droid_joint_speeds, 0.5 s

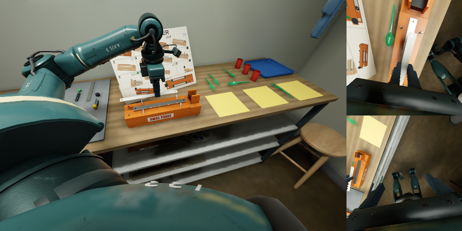R joints 149 14 -118 76 -34 98 -129, 412 -65 384, 0 0 -100, 0 -100 0, 110. L joints 74 68 -59 112 -89 108 2, 403 333 135, 0 1 -100, -64 -77 0, 17. Torso joints 325. Base. Head 34 46. Camera 96 46 434, 57 39 -72, 57 -82 0

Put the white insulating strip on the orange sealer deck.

[0.00, 0.00, 0.00, 0.00, 0.00, 0.00, 0.00, 0.00, -0.08, -0.19, -0.08, -0.14, -0.16, -0.11, -0.01, 1.00, 0.000, 0.000, 0.000, 0.000, 0.00, 0.00]
